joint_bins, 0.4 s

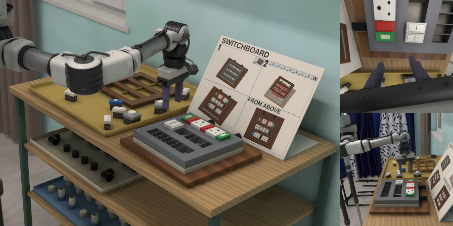R joints 86 88 -83 95 89 -97 -90, 660 -332 115, 0 1 -100, -99 -16 0, 57. Torso joints 643. Base. Camera -545 -1455 818, 67 62 -41, 70 -71 5

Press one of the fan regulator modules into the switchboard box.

94 132 125 126 131 131 103 132 126 128 128 128
